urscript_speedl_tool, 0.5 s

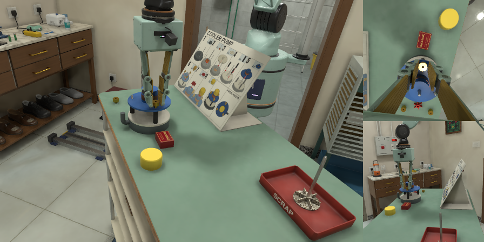R -54 367 763, 0 100 0, -90 0 -43, 27. Camera 499, 4 50 86, 100 -8 0

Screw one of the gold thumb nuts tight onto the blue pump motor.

speedl(in_tool([0.000, -0.013, -0.001, 0.00, 0.00, 0.00]), a=5)
rq_move(217)
